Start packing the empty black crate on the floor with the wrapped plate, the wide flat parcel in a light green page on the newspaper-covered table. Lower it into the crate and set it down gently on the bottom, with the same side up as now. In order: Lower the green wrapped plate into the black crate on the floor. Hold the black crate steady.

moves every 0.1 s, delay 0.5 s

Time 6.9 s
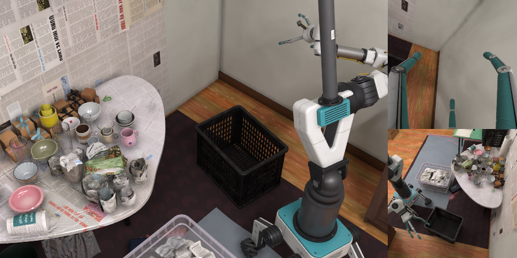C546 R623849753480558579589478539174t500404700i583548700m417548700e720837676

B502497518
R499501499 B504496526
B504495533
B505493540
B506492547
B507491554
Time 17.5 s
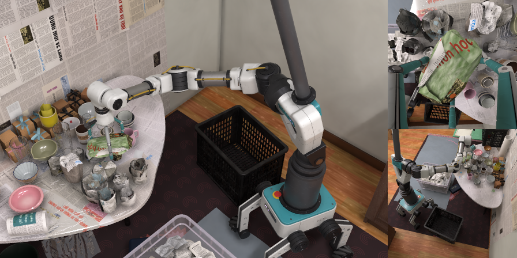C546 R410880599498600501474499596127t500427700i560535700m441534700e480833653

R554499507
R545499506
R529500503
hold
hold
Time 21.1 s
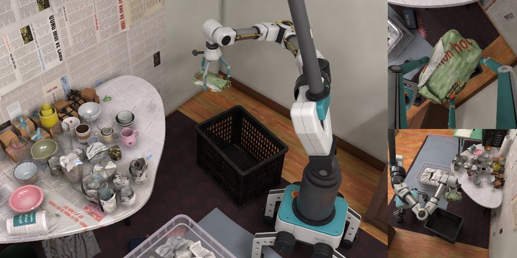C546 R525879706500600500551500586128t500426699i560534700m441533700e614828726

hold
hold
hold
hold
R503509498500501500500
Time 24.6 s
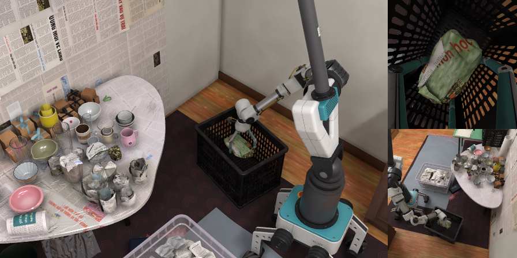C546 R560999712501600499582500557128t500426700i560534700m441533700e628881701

hold
hold
hold
hold
hold
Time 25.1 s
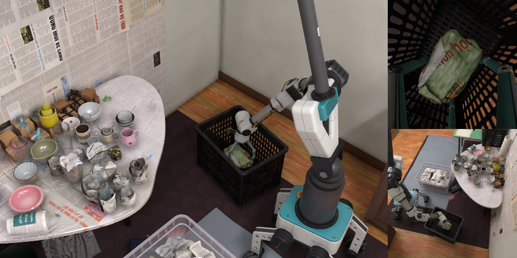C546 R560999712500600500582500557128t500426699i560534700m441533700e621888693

R502498499
R503497499
hold
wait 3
R501502498e500507495
R503509496e506521489
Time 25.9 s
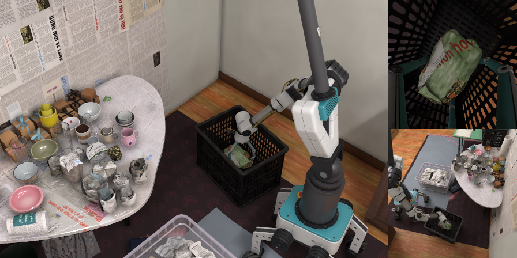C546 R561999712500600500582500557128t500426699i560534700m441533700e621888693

R505520495499500499500e511537482
R506530495e512550478
R505535498e509554477
R503534499e507551480
R502528500e506546485
R501525500e506541488
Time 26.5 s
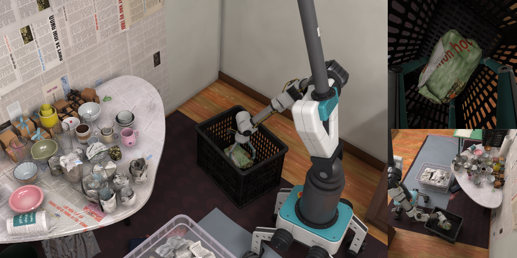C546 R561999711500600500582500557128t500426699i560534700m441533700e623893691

R499523500e505540488
R498523501e502541485
R497521501e501543480
R495515503501500501500e502543478
R495506504e499533476
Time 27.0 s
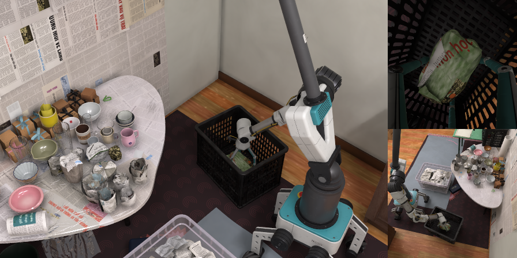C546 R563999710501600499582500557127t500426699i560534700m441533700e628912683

R496501503e497520482
Re495507490
R500499500501500500500
R501501499
hold
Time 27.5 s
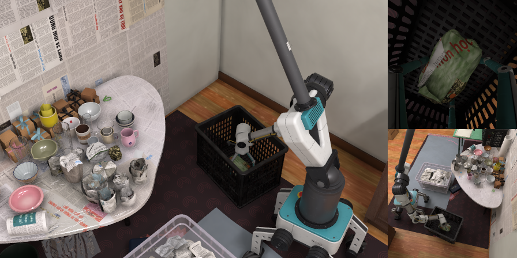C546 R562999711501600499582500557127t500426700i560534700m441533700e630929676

hold
R500509500
R499518500
R498524500
R499523501
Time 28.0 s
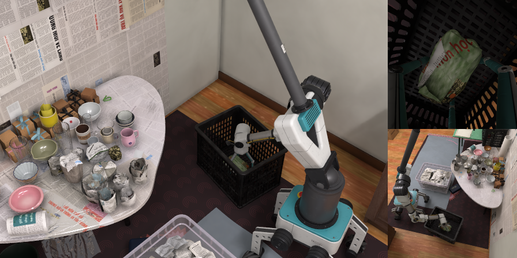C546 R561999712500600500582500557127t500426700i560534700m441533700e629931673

R499518500
R500514500
R500511499
R500509499
hold
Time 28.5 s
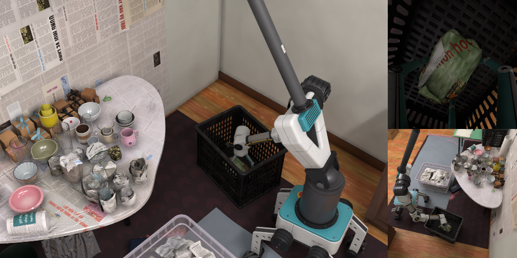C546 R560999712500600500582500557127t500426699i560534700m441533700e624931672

Rt500511501i498493501
hold
hold
R502502499t500505501i499497501m502497501
R502500499t500500501i499500500m500500501
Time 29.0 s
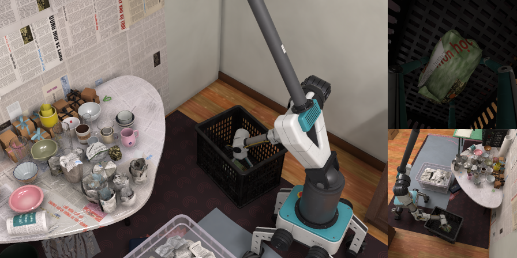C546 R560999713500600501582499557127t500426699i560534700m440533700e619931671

Rt500499500i501500500m499500500
Rt500499500i501501500m498501500
Rt500499500i502501500m497501500
Rt500498500i503501500m497502500
Rt500492500i510506500m489507500
Rt500488500i516509500m483511499
Rt500492500i516510499m485510499
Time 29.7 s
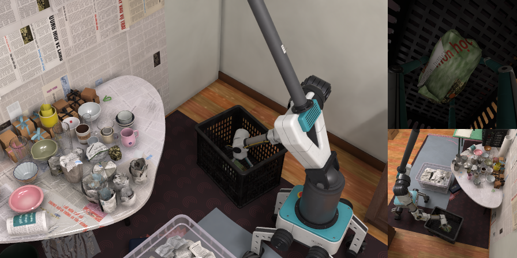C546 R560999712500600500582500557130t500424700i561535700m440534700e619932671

Rt500498500i511507499m495503500
Ri500500499m502499500
Rt500504501i493496502m507496502
Rt500508502i486492504m512493503
R500498499t500509502i488493503m511493503
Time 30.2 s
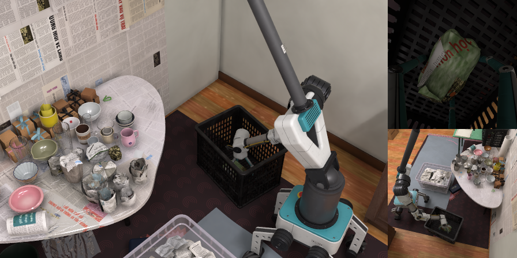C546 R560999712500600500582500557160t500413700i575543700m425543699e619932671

R500492499t500504501i493496502m506497502
R501483498t500495499i503502499m496503499
R501472499t500488498i511506497m488507497
R500462499e529496508
R500452499e533494510
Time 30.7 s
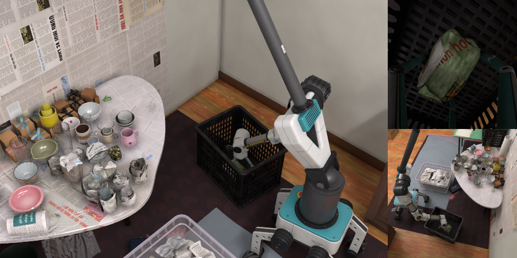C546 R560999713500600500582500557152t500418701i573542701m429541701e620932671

R500443500i502501500e534492512
R500436500500500500500e533491511
R500433500e530490512
R500432500e526490512
R500432499t500499500m499501500e522489513
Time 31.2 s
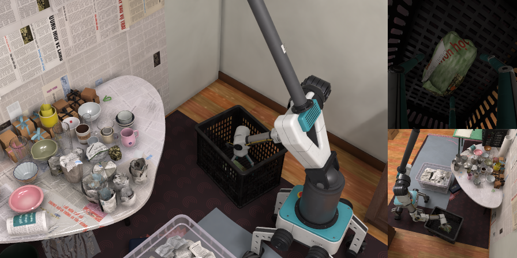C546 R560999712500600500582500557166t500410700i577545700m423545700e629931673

R501432499e519489514
R500431499e515489514
R500431500e512489515
R500431500e508490515
R500431500e505490516
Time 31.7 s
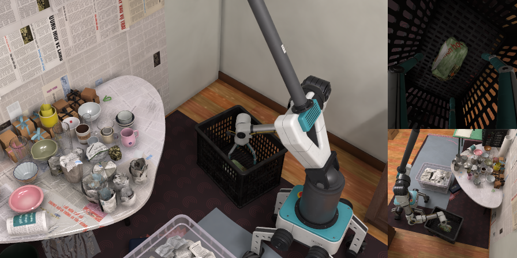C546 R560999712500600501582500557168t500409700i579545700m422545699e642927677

R500432499e502490516
R500434499e499491516
R500437500e496491516
R500447499
R500457500
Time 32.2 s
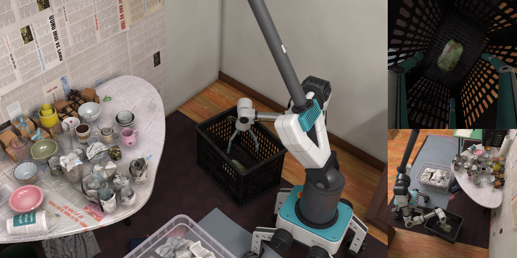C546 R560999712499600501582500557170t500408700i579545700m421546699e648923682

R500473499
hold
hold
hold
hold
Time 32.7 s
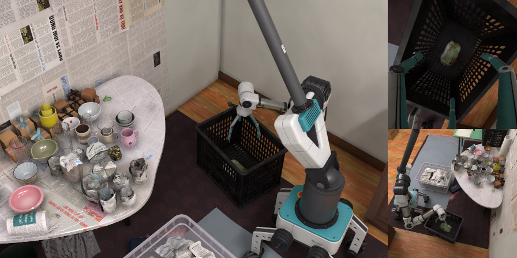C546 R560973712500600500582500557170t500408700i579545700m421546699e646920688

hold
hold
R500501499
R499501499
hold
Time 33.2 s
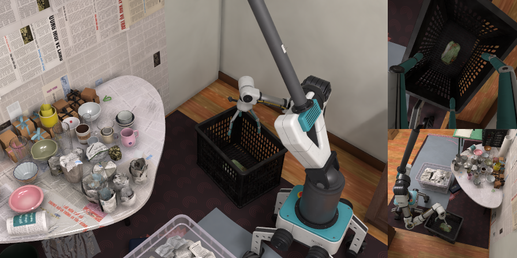C546 R560968712500600500582500557170t500408700i579545700m421546699e646920689

hold
hold
hold
hold
hold
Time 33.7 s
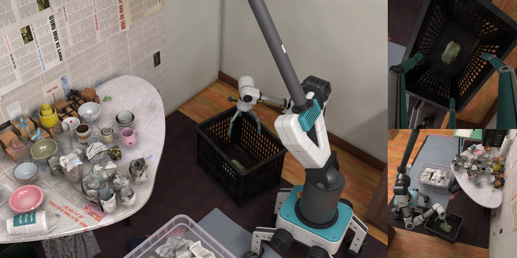C546 R560969712500600500582500557170t500408700i579545700m421546699e645920689

done
